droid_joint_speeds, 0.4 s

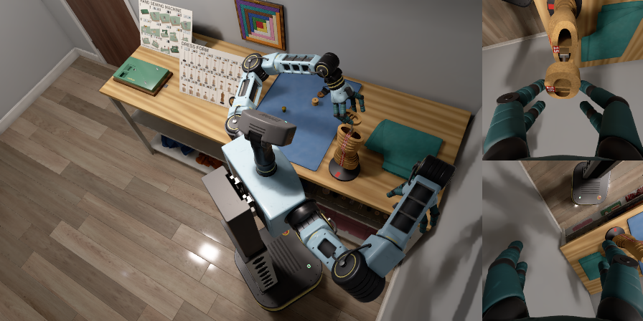R joints 15 134 11 108 -40 99 110, 333 -343 491, 0 0 -100, 0 100 0, 112, tips 19 -66 131, 19 66 131, -19 66 131, -19 -66 131. L joints 100 50 -75 109 -69 73 79, 460 61 410, 16 -56 -81, 96 28 -1, 43, tips 18 29 131, 19 -30 133, -19 -36 131, -19 36 131. Torso joints 758. Base. Camera -154 -520 1504, 13 51 -85, 86 -49 -16

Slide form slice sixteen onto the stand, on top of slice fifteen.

[0.00, 0.00, 0.00, 0.00, 0.00, 0.00, 0.00, 0.00, 0.000, 0.000, 0.000, 0.000, 0.000, 0.000, 0.000, 0.000, 0.000, 0.000, 0.000, 0.000, 0.00, -0.03, -0.01, -0.02, -0.01, -0.01, 0.01, 0.74, 0.000, 0.000, 0.000, 0.000, 0.000, 0.000, 0.000, 0.000, 0.000, 0.000, 0.000, 0.000, 0.000, 0.000, 0.000, 0.000]
